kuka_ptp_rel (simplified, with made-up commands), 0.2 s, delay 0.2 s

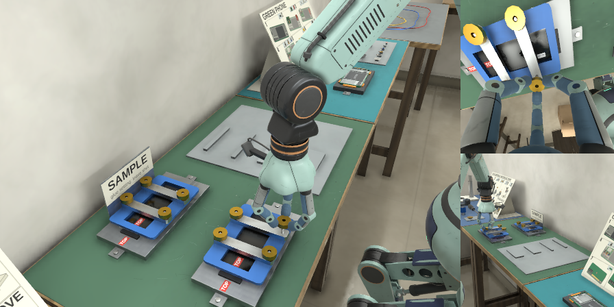R joints -47 17 109 -11 47 -169, 296 323 73, -1 -1 -100, -73 -68 1, 21, tips 0 -19 145, 16 9 145, -16 9 145. Torso joints 146. Base. Camera 137 805 554, 40 -73 -56, -88 -47 -2

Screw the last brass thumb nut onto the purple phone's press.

PTP_REL {A1 0.15, A2 0.72, A3 0.37, A4 -0.17, A5 -1.09, A6 0.63}
GRIP(6.5)
